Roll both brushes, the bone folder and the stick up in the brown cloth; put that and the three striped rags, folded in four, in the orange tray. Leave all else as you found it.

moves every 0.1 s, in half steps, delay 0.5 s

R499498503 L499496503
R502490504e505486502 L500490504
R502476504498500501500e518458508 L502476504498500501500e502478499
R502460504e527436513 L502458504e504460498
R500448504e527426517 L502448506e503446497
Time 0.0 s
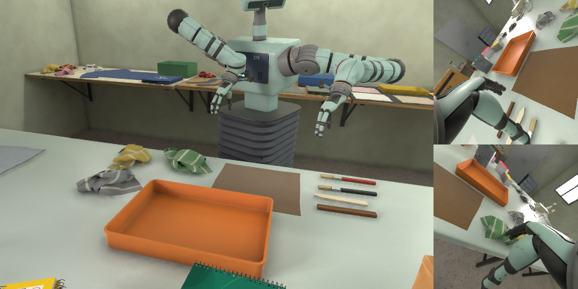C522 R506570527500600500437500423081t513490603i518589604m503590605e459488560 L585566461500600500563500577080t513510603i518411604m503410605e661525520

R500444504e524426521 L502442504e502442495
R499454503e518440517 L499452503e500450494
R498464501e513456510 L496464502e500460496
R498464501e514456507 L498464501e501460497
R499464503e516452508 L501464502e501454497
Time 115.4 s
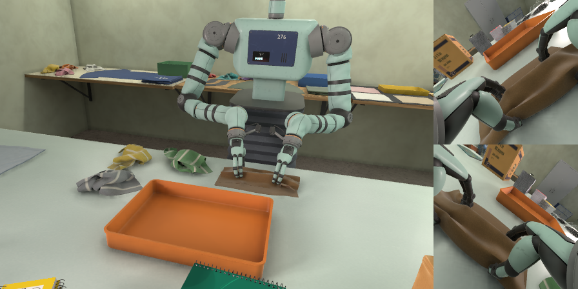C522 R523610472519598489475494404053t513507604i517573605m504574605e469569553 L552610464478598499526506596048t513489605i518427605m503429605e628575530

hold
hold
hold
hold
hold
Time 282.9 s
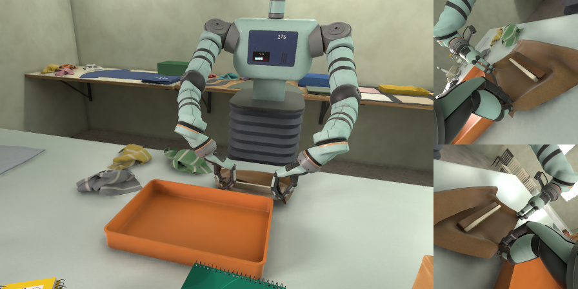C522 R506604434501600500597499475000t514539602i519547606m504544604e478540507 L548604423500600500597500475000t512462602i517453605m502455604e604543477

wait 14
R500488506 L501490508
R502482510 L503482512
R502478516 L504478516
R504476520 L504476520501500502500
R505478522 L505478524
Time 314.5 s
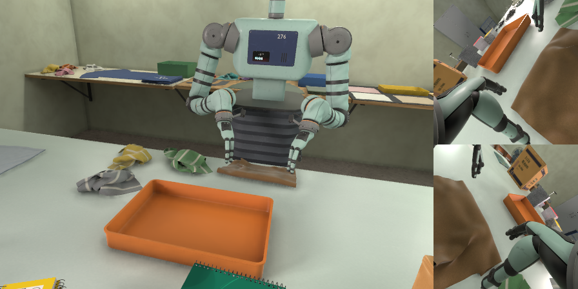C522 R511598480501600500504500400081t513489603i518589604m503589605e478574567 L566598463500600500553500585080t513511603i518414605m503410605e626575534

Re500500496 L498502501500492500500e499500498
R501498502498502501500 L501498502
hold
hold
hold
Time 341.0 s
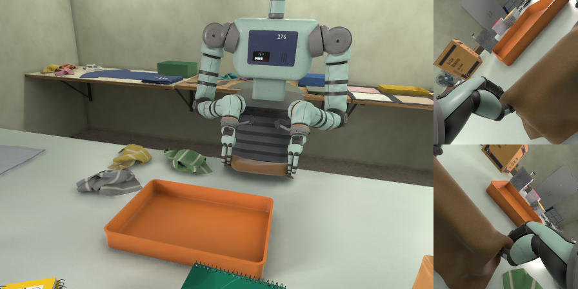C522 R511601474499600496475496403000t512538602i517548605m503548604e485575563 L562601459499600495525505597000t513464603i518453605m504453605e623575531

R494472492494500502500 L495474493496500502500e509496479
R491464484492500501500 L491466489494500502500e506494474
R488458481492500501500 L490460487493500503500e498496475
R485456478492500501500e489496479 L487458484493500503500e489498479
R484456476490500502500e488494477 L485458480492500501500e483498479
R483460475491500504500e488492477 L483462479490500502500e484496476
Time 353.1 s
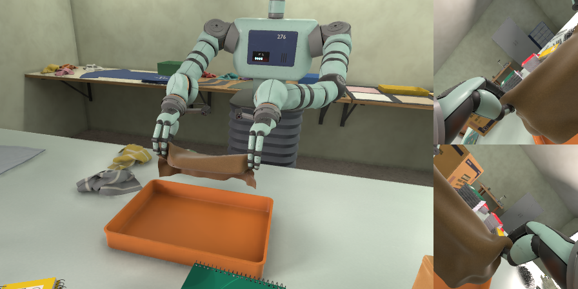C522 R468565404489591459478458412000t512538602i518547605m503548604e466544515 L520564391489591459522542588000t513464603i518453605m504453605e590535475

R502540504e509560496 L502540504500500500500e490564506
R502534504e508556492 L502534504e489560505
R503534503e508556492 L502536504e489560505
R501534502e510556492 L502536504e489560505
R501532502e510556492 L503532501e487560505
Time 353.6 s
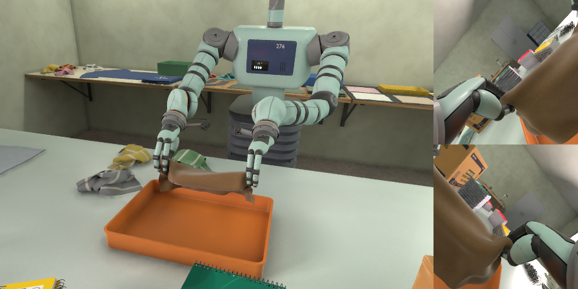C522 R468577404490591461478459411000t512538602i518547605m503548604e470557515 L520577391490591460523541588000t513464603i518453605m504453605e586549478

R503530501e511556491 L501528502e482560508
R502522504e513556488 L503520503498500501500e480560508
R502504504498500501500e513542488 Le478544509
Re511516491 L502494504
R502492504
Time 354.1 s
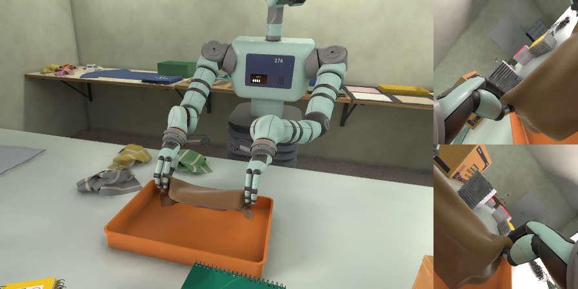C522 R468588404490591460478459411000t512538602i518547605m503548604e472574514 L520588391490591460523541588000t513464603i518453605m504453605e584568480

hold
hold
hold
hold
hold
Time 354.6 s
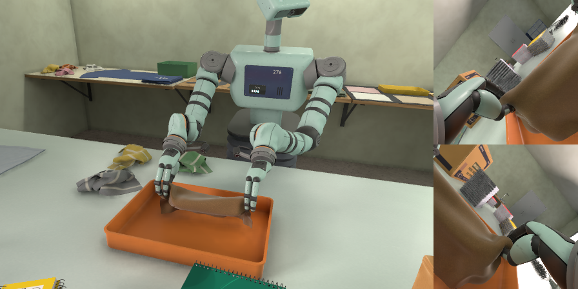C522 R468592404490591460478458412000t512538602i518547605m503548604e475586512 L520591391489591460523542588000t513464603i518453605m504453605e579581482

hold
hold
hold
hold
hold
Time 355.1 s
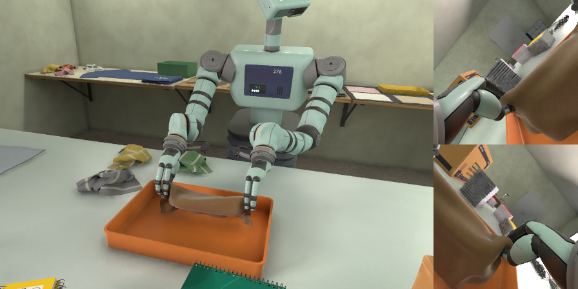C522 R468592404490591460478458412000t512538602i518547605m503548604e475586512 L520592391489591460523542588000t513464603i518453605m504453605e579580482

R503496501
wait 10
R498496494496500502500 L500496494496500500500
R497496486492500501500 L498496484492500501500
R494496481490502502500 L496496480491500504500e511486478
R494494481490502502500 L496496480491500504500e512484476
R496494484492500501500 L499496481492500501500
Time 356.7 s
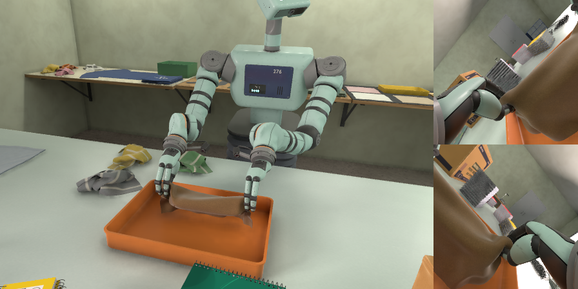C522 R468592404490591460478458412000t512538602i518547605m503548604e475586512 L520592391489591460523542588000t513464603i518453605m504453605e579580482

R498498490494500502500t506527483 L499496487494500500500
R500502500498500501500 L500500500498500501500
R503508507502500499500 L504508509503500501500e508498494
R504514516506500500500m501490495 L504514516506500500500e514500492
R506516519510500498500 L507516517508500499500e514500492
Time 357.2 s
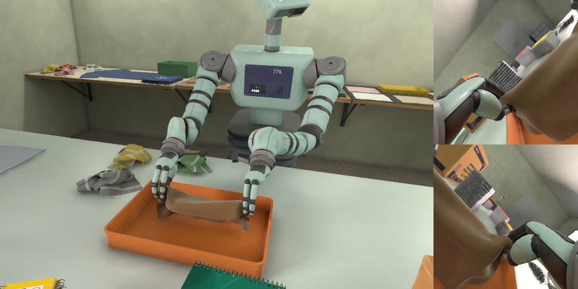C522 R466592399488588454478452415000t512538602i518547605m503548604e475584511 L518592386488588453522548585000t513464603i518453605m504453605e581578479

R506516519509500496500 L508516518510502498500e513502495
R506512519509500496500 L507512521510502498500e509502496
R507510521510500498500 L507510521512500497500e506502498
R507510523512500497500 L507510521512500497500e506500498
R507510521512500497500 L507510521512500497500e506500498
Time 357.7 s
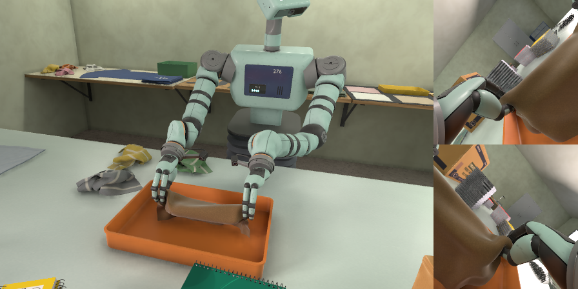C522 R466595400488589455478454414000t512538602i518547605m503548604e475585511 L519595387489588455522547586000t513464603i518453605m504453605e582578478

R506510519510500498500 L507512521512500497500e506500498
R507512521512500497500 L507512521512500497500e506500498
R507512521512500497500 L506512519511500495500e505498496
R506512519512500497500 L508512518511500495500e505498496
R505512517512500497500e491496499 L508512518512500497500e505498496
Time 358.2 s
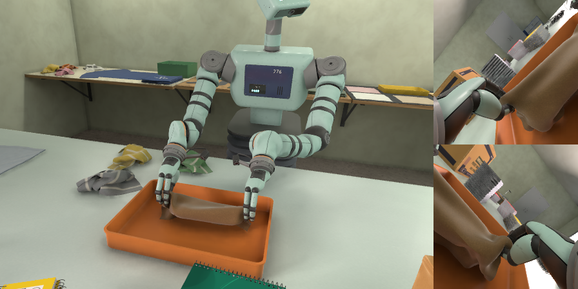C522 R468599406491593464477463410000t512538602i518547605m503548604e476587513 L520599392491593464523537590000t513464603i518453605m504453605e585579477

R505512517512500497500e485494500 L506512519512500497500e503496497
R505512517512500497500e488494498 L505512517512500497500e502494495
R505512517514500497500 L505512517512500497500e501494493
R504512516514500497500 L504512516512500497500e501494493
R505508513510500498500 L505510513512500497500e501492491
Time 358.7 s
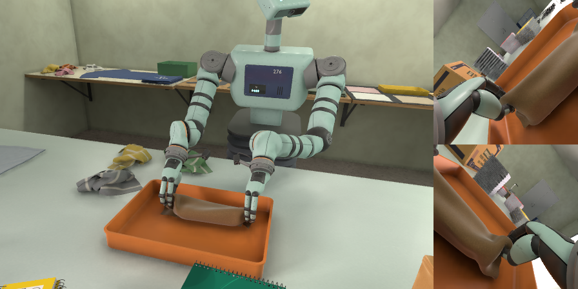C522 R469604411493596474476474407000t512538602i518547605m503548604e477589515 L522604397494596474524527593000t513464603i518453605m504453605e587580477

R504506509507500497500 L504506509510500498500e501492491
R502502506 L502500506e500494494
Le498496496
hold
hold
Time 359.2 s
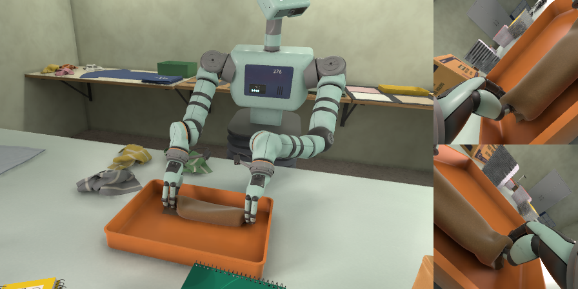C522 R470608415496599486475485404000t512539602i518547605m503548604e475588515 L523608402497599485525515596000t513464603i518453605m504453605e589580477

hold
hold
hold
hold
hold
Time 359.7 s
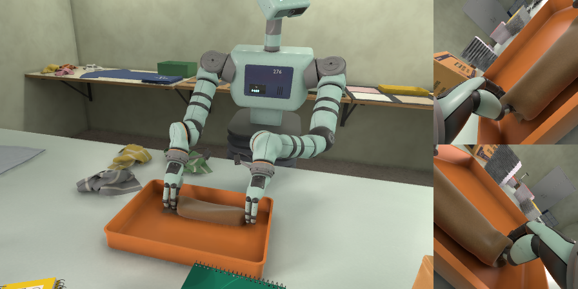C522 R471609416497599488475488404000t512539602i518547605m503548604e476588515 L523609403497599488525512596000t513464603i518453605m504453605e589579476

hold
hold
hold
hold
hold
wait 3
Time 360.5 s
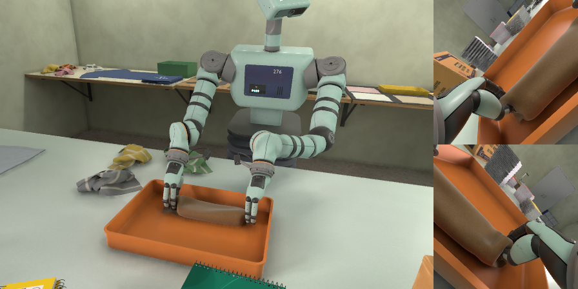C522 R471609416497599488475488404000t512539602i518547605m503548604e476588515 L523609403497599488525512596000t513464603i518453605m504453605e589579476

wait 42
R502496504503500501500 L502498504502500499500
R502498506506500500500 L501498508506500500500e501490491
R503498507508500499500 L502496510508500499500e504486488
R504498509508500499500 L504496509508500499500e502486488
R502498510508500499500 L503498507508500499500e500488489
R500496506506500498500 L502498506506500498500e500490489
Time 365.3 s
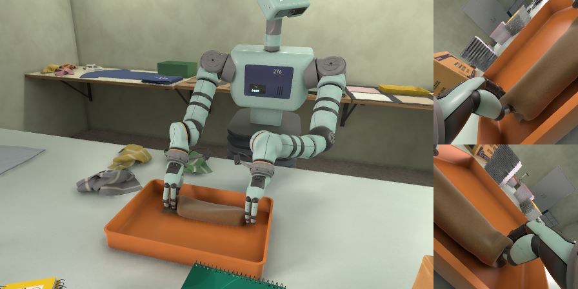C522 R471609416497599488475488404000t512539602i518547605m503548604e476588515 L523609403497599488525512596000t513464603i518453605m504453605e589579476

R502496504 L502496504504500498500e499492492
L502496504
hold
hold
hold
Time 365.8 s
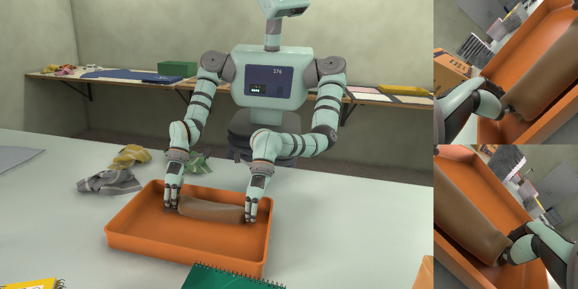C522 R471610418498600495475495403000t512539602i518547605m503548604e476587514 L523610405498600495525505597000t513464603i518453605m504453605e590577474

hold
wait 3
Rt504519490i499485493m500495498 Lt503477487i498516492m500506496
R500496500t502496500i500503499m500508500 Lt501501499i499497499m499492500
Rt501475503i500519501m500518501 L502496499t499522501i499480500m499481500
Rt501469503i500522501m500519501 Lt499528501i499477500m499482500
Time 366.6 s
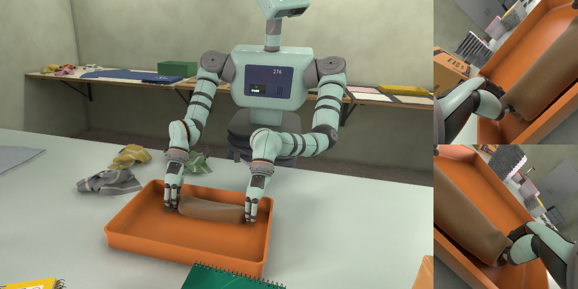C522 R471610418499600496475496403000t512539602i518547605m503548604e477587513 L523610405499600496525504597000t513464603i518453605m504453605e590577473

Rt500473502i500519501m500515501 L501496502t499526501i499480500m500484500
Rt500487500i500508499m500507500 Lt500513500i499492500m500492500
Rt500496500 Lt500504500
Lm500499500
Rt500501500
Ri500499500
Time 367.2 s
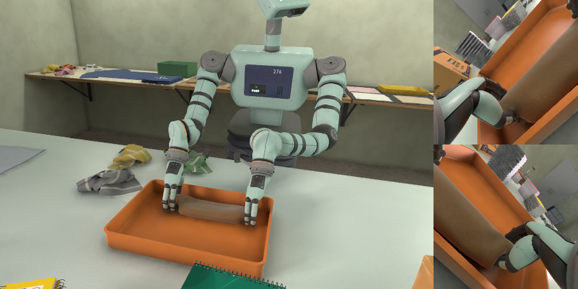C522 R471610418499600496475496403037t513516605i518566606m503566605e476587513 L523610405499600497525504597036t513484604i518435605m503436605e590576473

hold
R500498500
L502496499
R500496500
R499496498 L502496499
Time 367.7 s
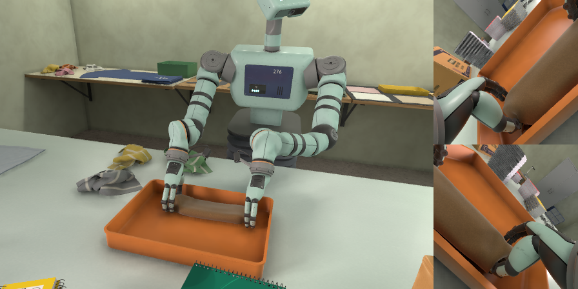C522 R471610418499600496475496403049t513509605i518570605m503570605e476587513 L523610405499600496525504597048t512491604i517430605m504430605e590576473

R499496498502500499500 L501496497
hold
R500496500 L500496500
R500496500 L500496500
R499496498 L501496497
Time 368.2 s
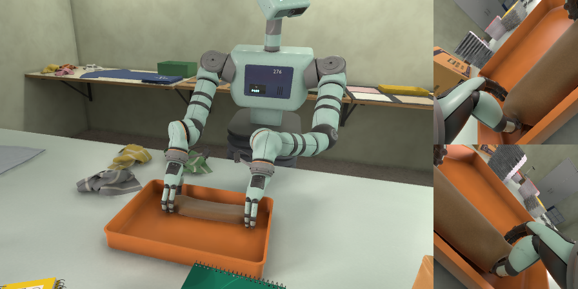C522 R471610418499600496475496403048t513509605i518569605m503570605e476587513 L523610404499600497525504597048t513491604i517430605m504430605e590576473

R499496498
L502496499
R500494500 L502496499
L502496499
R498494501 L503496501
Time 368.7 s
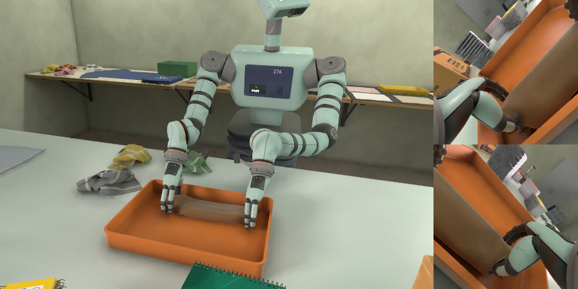C522 R470610417499600497475497403048t513509605i518569605m503570605e476586512 L523610403499600497525504597048t513491604i517430605m504430605e589575472

R498494501 L503494501
R496490502 L504490500
R493484503498500501500 L506484500498500501500
R491478504 L508478499
R492476506498500501500 L509474501498500501500e509490490
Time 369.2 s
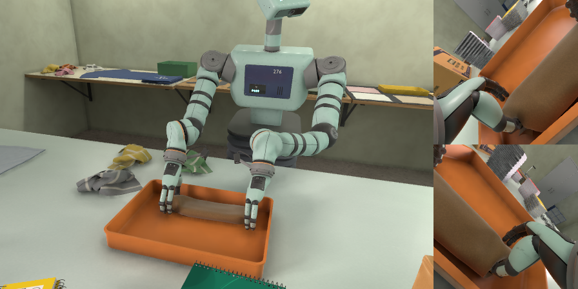C522 R470609416499600497475497403048t513509605i518569605m503570605e476586511 L523609402499600496525504597048t513491604i517430605m504430605e589575472

R492466506496500502500 L507466501496500502500e515484483
R492456506494500502500 L506456504494500502500e518482482
R492446508493500503500 L509446505492500501500e515486485
R494438511491500504500 L507436506492500501500e511490489
R496440510492500501500 L505440507493500503500e505492491
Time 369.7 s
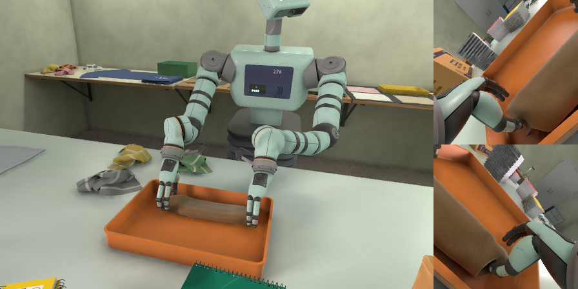C522 R468606416499600496475496403048t513509605i518569605m503570605e475585511 L524606402499600496525505597048t513491604i517430605m504430605e590575471

R497450508494500500500 L505452507493500503500
R498470505496500502500 L504470505
R499488503
hold
hold
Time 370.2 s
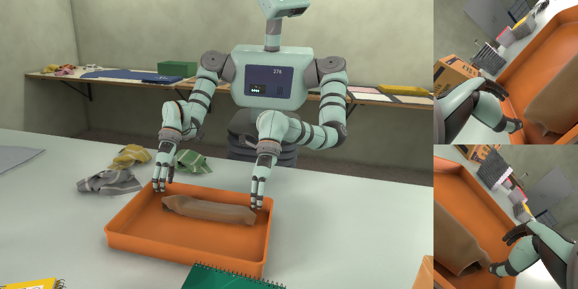C522 R466595418497599490475490404048t513509605i518569605m503570605e474584511 L526594402497599490525511596048t513491604i517430605m504430605e595572468

R491490515497500499500t500502500i500498500m500498500 L503490512497506499500t500498500i500501500m500502500
R478484526497500497500t500503500m500499500 L504484526496512500500t500495500i500505500m500505500
R470480536497500497500t501515498i500490499m500495499 L504480537494518500500t500495500
R464476543496500495500t500501500i500499500m500499500 L503478544493524503500t500495500i500505500m500505500
R457474548496498495500t501514498i500490499m500494499 L503476549493526503500m500501500
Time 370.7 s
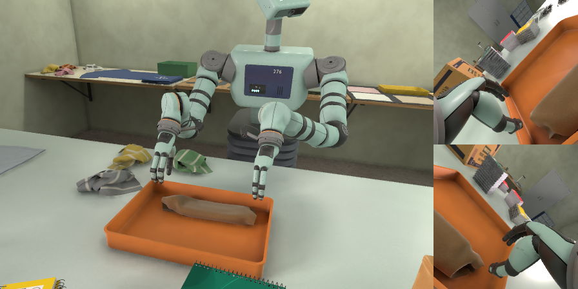C522 R465588418496599487475487404048t513509605i518569605m503570605e473584510 L526588403496599487525514596048t513491604i517430605m504430605e595571467

R456474551496498495500t499495501i500503501m500499501 L502478551493528503500t501485497i500510498m500505499
R460478549498500494500 L502482551493528503500t500498500i500502500m500501500
R463480546498500494500 L501486549493528505500t501487497i500510498m500506499
R469482541498498494500t500497500 L499492546496528506500t499506502i500496501m500499501
R473486539498498494500 L498498542496528506500t500506501
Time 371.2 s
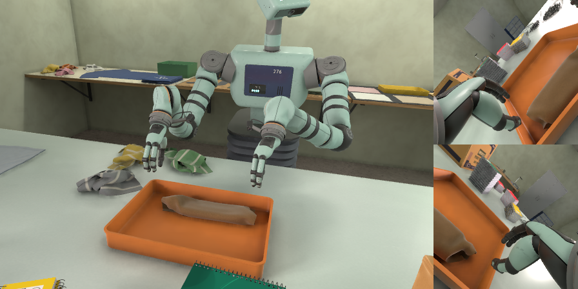C522 R458584425499599484475484404035t513518604i518563605m503567605e470586515 L527584410493598482537519591039t513487604i517435606m504435605e600575469

R476488536 L495500541496528506500e531502502
R477488533498500496500 L493500542496528506500m500499500
R477490533498500494500 L491498541496528506500t500501500
R478490535498498494500 L489500541497530508500
R480490534500498496500 L487502542497530508500
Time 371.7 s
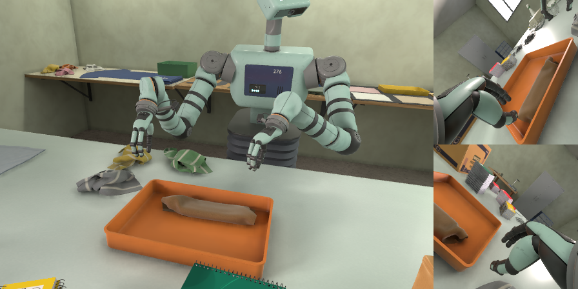C522 R447579439505598480476482405040t512513605i518566606m503566606e464588522 L526581424483596478560527575026t513478604i517441605m504439605e609579472

R479490533500500496500 L484502541497530508500
R481490532500500494500 L484502539497530508500
R482492531 L482502540497532508500
R482492531498498496500 L482502540497532508500
R485492532498498494500 L480504541497530510500
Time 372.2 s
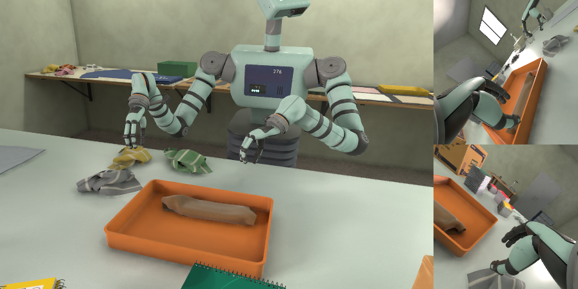C522 R440577448510597478476481405040t513513605i518566606m503566606e460589527 L523581435472594480576535555034t513484604i517437606m504437605e617580473

R487492531500500494500 L478504541499528509500
R489494531500500494500 L477504540499528509500
R491496530500498494500 L477506538497528510500
R491496530499498492500 L475506539497526510500
R493496531499498492500e496502517 L471508540499526509500
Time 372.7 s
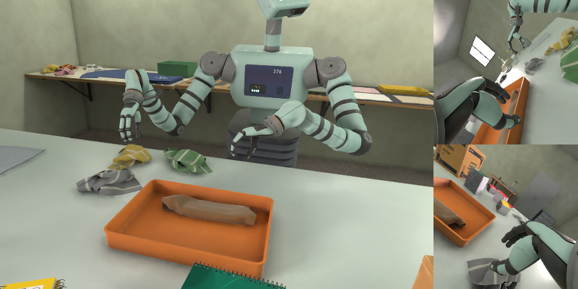C522 R435575456514596478476482405040t513513605i518566606m503566606e456589533 L517583446460591486586542529034t513484604i517437606m504437605e621581474

R497496534499498492500e499504518 L467512542499528509500
R497496536498498490500 L460520545500530511500
R496498538498498490500 L454526547501530513500e460512508
R496498538498498490500 L450530547503530512500e451516513
R497496536497498488500 L449532545503528512500
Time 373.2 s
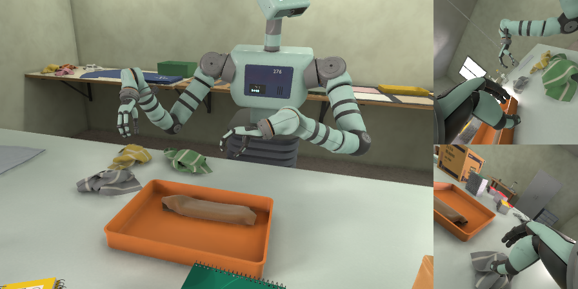C522 R431575465521595477475482405040t513513605i518566606m503566606e453590539 L510585457451587496587550506034t513484604i517437606m504437605e620581474

R500496532498498490500 L452530541502526510500
R501498530497498493500 L459528536501524508500
R503498523497498493500 L468522528501518508500
R502496516 L478514520502512506500
R501496508501500497500 L489506511
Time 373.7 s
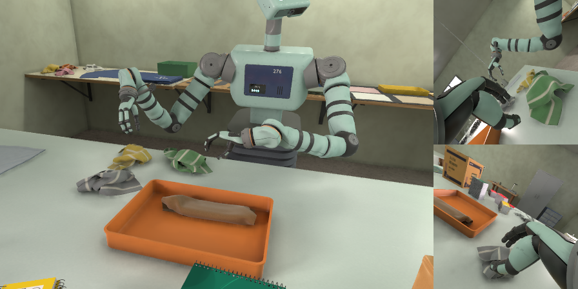C522 R430574474530592475475483405040t513513605i518566606m503566606e452591547 L496592470443581512579558483034t513484604i517437606m504437605e610583475

hold
hold
hold
R503496503
hold
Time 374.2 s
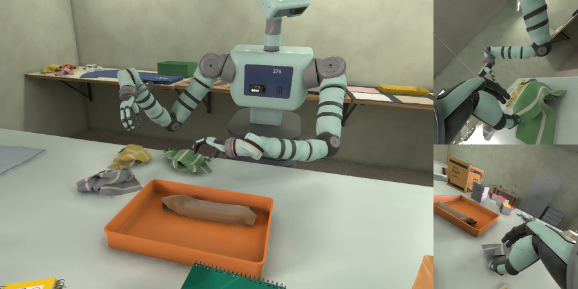C522 R430574480536590474475482405040t513513605i518566606m503566606e451591553 L487599478441577524571564471034t513484604i517437606m504437605e598586480

L502502499
L499508498
L497512497501502502500
L497516497
L493516499
L489514500
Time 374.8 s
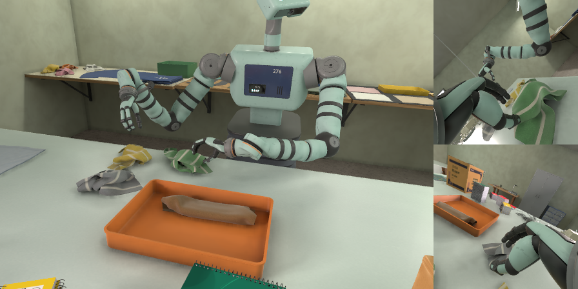C522 R430574481537589474475483405040t513513605i518566606m503566606e451591554 L487599478441577524571564471034t513484604i517437606m504437605e597586480

L486506503
L484500504
L486496503
L491494504
L497496503
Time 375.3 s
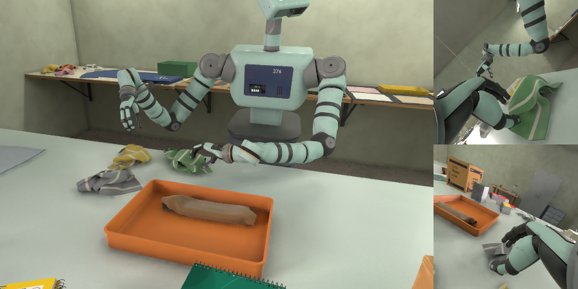C522 R430575480537589474475483405040t513513605i518566606m503566606e451591554 L485604477441576525571564471034t513484604i517437606m504437605e594587482

R503496501
hold
hold
L499496503
L496494502
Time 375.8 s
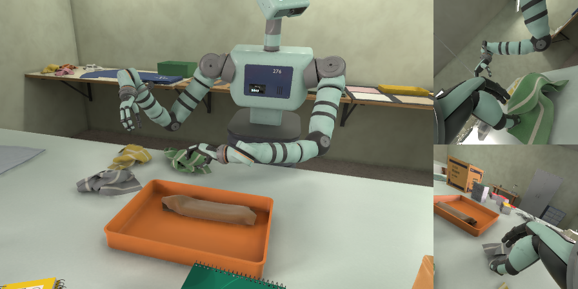C522 R430575480537589474475483405040t513513605i518566606m503566606e451591554 L481605477441577525571564471034t513484604i517437606m504437605e590586483

L494492502
L495490504500498500500
L495490504
L497492503t500497500i500504500m500503500
L499494503t500495500i500506500m500505500
L501494502t500495500i500506500m500505500
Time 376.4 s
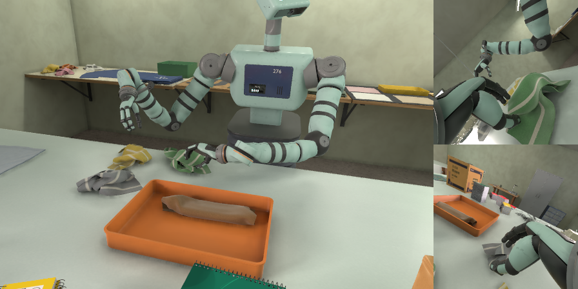C522 R430574480537589474475483405040t513513605i518566606m503566606e451591554 L480604477441577525571564471034t513484604i517437606m504437605e589586483

Lt500496500i500505500m500505500
L503494501t500498500i500502500m500502500
Lt500492498i500507498m500503499
Lt500499500i500501500m500502500
L501496502t500493498i500505498m500503499
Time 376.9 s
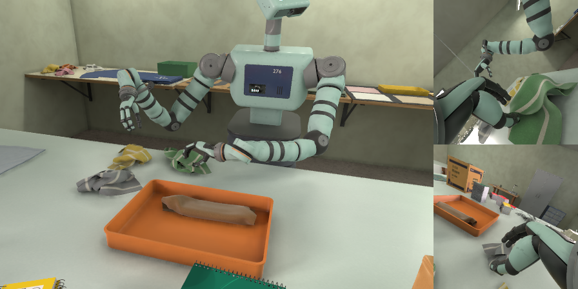C522 R430575480537589474475483405040t513513605i518566606m503566606e451591554 L478603478441577524571564471027t513481604i517441606m504441605e588586483

Lt501486496i500510497m500505498
L503496503t500498501i500503501m500504501
L505496502t499502502m500503501
Lt499503502i500500502m500503501
Lt500498501i500505500m500505500
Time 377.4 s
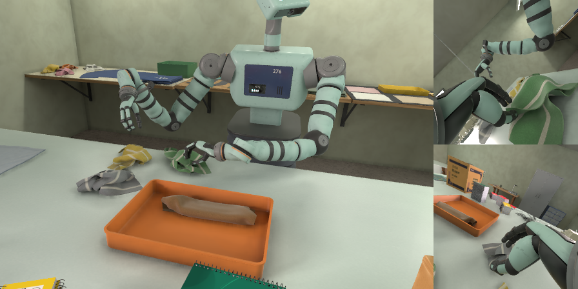C522 R430574480537589474475483405040t513513605i518566606m503566606e451591554 L478603478441577524571564471016t513475604i517447605m504445605e588585483

Lt500496500i500506500m500505500
Lt500495500i500506499m500505500
Lt500495500i500507499m500505500
Lt500495500m500505500
Lt500494500m500506500
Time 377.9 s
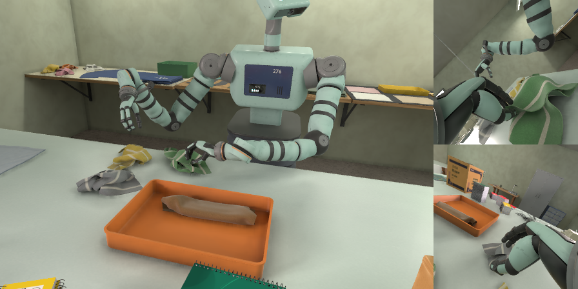C522 R430574480537589474475483405040t513513605i518566606m503566606e451591554 L479602478441577524571564471007t513471604i517452606m504451605e589585483

Lt500493499m500502499
Lt502480492i498513494m500506496
Lt504468484i497521489m501511493
Lt505463479i496524486m501513493
Li495522487
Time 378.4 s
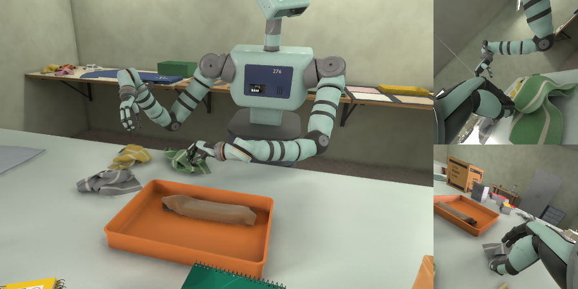C522 R430574480537589474475483405040t513513605i518566606m503566606e451591554 L478602478441577524571564471000t513468606i518458605m504458606e589585483

hold
L504496500
hold
hold
hold
hold
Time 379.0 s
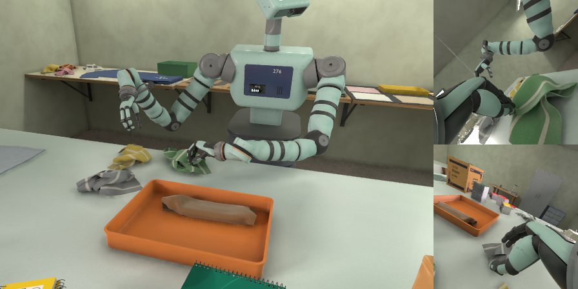C522 R430575480537589474475483405040t513513605i518566606m503566606e451591554 L479602478441577524571564471000t512465605i518462604m504461605e589585483

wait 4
R503492501 L503494501
R503484501498500501500e484478528 L503484501498500501500e496490506
R503472503e472452553 L503472503e493476514
R502460506e472436553 L504462505e491460519
R502454506497500499500e474428547 L503454503e491452519
R502448504e470422543 L503448501e490450517
R503446501e473422535 L502446499e491450515
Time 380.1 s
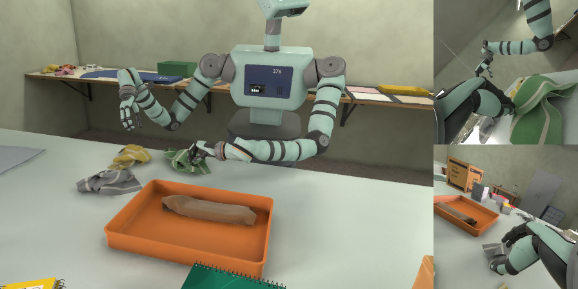C522 R430574480537589474475483405040t513513605i518566606m503566606e450591554 L479602478441577524571564471000t512466605i518462604m504462605e589585483

R502452499e482432525 L503454501498500501500e491450515
R503458501e490440517 L503458501e492452516
R503458503e492442516 L503458501e491452515
R503456501e489440515 L503456501e490452513
R501458502e492442512 L503458501e490452513
